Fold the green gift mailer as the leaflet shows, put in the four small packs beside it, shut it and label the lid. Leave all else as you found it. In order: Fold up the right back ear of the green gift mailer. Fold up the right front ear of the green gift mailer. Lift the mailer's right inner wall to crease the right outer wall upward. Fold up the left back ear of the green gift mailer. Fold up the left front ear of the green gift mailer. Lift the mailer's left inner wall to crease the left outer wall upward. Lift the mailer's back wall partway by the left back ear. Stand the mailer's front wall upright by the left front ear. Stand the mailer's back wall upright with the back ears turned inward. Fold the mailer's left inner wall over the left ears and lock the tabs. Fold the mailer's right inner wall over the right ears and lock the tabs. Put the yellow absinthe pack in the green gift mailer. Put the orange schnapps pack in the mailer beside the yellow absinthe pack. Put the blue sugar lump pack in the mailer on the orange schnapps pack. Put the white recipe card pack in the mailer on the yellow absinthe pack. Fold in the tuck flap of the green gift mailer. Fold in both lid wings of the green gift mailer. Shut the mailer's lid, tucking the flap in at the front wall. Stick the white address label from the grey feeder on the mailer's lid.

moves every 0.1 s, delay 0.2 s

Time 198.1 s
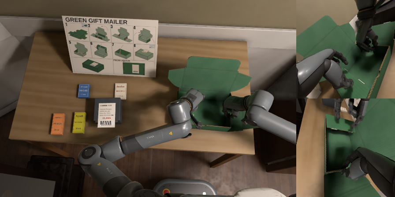C569 R587790339513596476431526568000t516540623i524551623m506545564r486543556e663727274 L543772346511599505440511421029t517485623i526422625m506456575r487460567e444739281

R500501498507503500500 L483498501503523489500i500502500
R499501498506502500500 L482497502503522490500t501492499i500508499m500500498r500500498e487473497
R499501499504501500500 L482496503504521489500t500499500i500501500m500500501r500499500e495492496
L484498503504522489500t501492499i500507499m500500499r500500499e501508496
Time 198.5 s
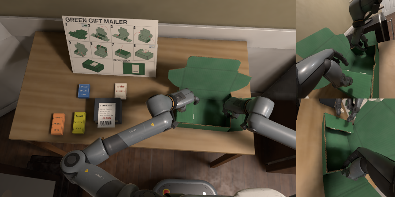C569 R587789339513598486434519573000t516540623i524551623m506545564r486543556e665728270 L537771346527596504420525446023t517481623i526427625m506456575r487460567e434727276

L485501502504523489500t500503501i500497501m500500501r500500501
L486506501504522489500
L491517500502515491500
L498528500501508495500
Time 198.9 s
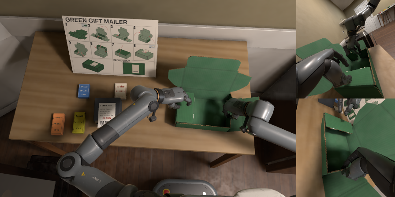C569 R587789339513599489434517574000t516540623i524551623m506545564r486543556e665728269 L530770347541591500412540475015t517475623i525432624m506456574r487460566e433728274

L504529499501504503500
L507524498502502510500
L508515499502500516500
L507509500501499521500t500499499
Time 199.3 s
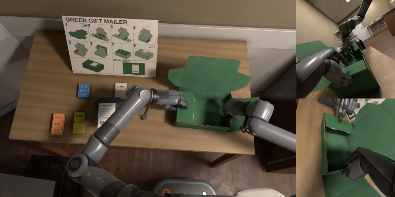C569 R587789339513599489434517574000t516540623i524550623m506545564r486543556e665728269 L529780346547588495412546490022t517480624i526428625m506456575r487460566e438736275

L505506500501496521500e500479517
L504507501501494519500t500498499
L503509502501493518500i500502500
L501512502501492519500t501493499i500506499
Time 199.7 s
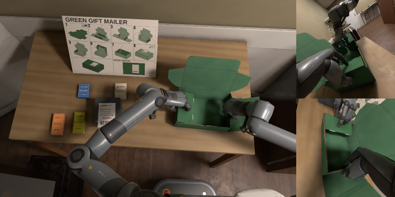C569 R587789339513599489434517574000t516540623i524551623m506545564r486543556e665728269 L531784346522598498403522489024t517482624i526426625m506456575r487460566e439730281

L500515502501493520500t501490499i499510499m500500498r500500498
L499520502501494521500t501488499i499511499m500500497r500500497
L498526503501496522500t502486499i499511499
L495531503500498522500t503483498i499510499m500500497r500500497
